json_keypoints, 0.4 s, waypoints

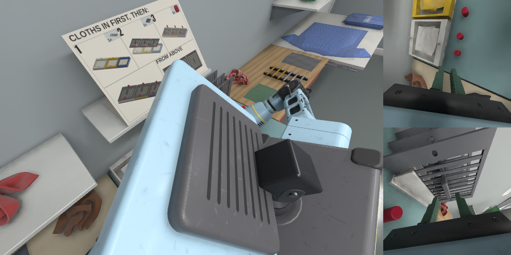R 489 -566 98, 73 -68 4, -5 1 100, 40. L 465 136 134, 51 -22 -83, -83 11 -54, 16. Base. Camera 130 160 821, 44 -48 -76, -80 -59 -9
{"right": {"points": [401.3, -484.2, 93.2, 490.7, -566.1, 68.7, 487.4, -565.7, 128.3]}, "left": {"points": [403.0, 162.4, 233.6, 449.5, 137.5, 124.3, 479.6, 133.6, 144.0]}, "base": [0.0, 0.0, 0.000]}

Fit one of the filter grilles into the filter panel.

{"right": {"points": [435.5, -515.0, 95.0, 524.9, -596.9, 70.5, 521.5, -596.6, 130.1]}, "left": {"points": [402.9, 162.5, 233.6, 449.4, 137.5, 124.3, 479.5, 133.6, 144.0]}, "base": [-0.1, 0.0, 0.000]}
